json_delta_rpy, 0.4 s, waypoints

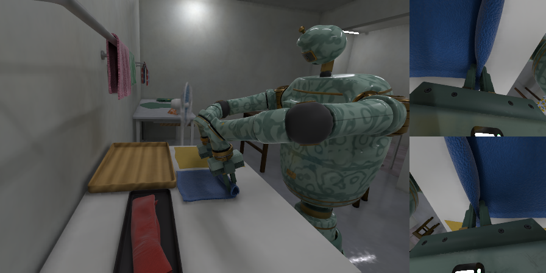R 438 -91 27, -30 2 -95, 95 0 -30, 9. L 431 62 27, -31 -2 -95, -95 -1 31, 11. Base. Camera 693 702 386, -23 -94 -26, -97 22 6

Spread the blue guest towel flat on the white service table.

{"right": {"position": {"x": 3.9, "y": -0.2, "z": 0.7}, "rotation": {"roll": -0.1, "pitch": 10.8, "yaw": 0.1}, "grip": 0.07}, "left": {"position": {"x": 5.4, "y": -0.3, "z": 1.3}, "rotation": {"roll": 0.3, "pitch": 10.9, "yaw": 0.1}, "grip": 0.08}, "base": {"forward": 0.0, "left": -0.1, "turn_left": 0.0}}
